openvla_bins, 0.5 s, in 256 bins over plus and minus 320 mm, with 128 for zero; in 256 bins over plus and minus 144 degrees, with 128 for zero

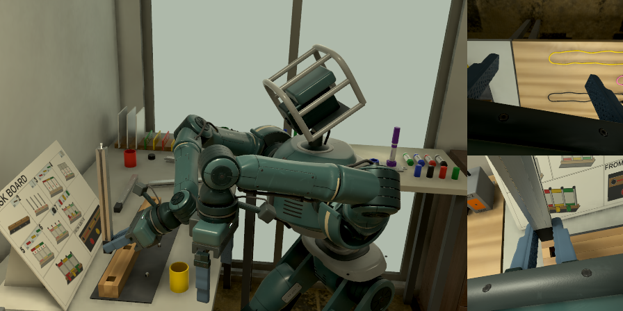R -286 207 1134, -86 44 25, 8 -37 93, 19. L -32 212 862, -4 93 37, -30 35 -89, 110. Base. Camera 763, 3 -93 -37

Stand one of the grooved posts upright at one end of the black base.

128 132 130 128 128 128 0 128 128 128 128 128 128 255 128 128 128
